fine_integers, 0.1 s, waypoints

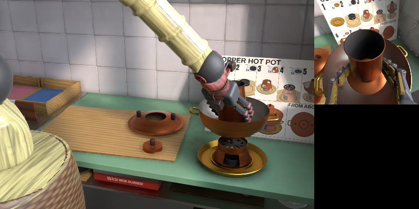R 520 -479 945, 64 -19 -75, -30 -95 -1, 91. Camera -525 -562 1419, 88 28 -39, 29 -96 -3
51966,-47929,94468,28126,-4368,10760,9119

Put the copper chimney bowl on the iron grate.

51669,-48567,93865,28052,-4280,10642,8003
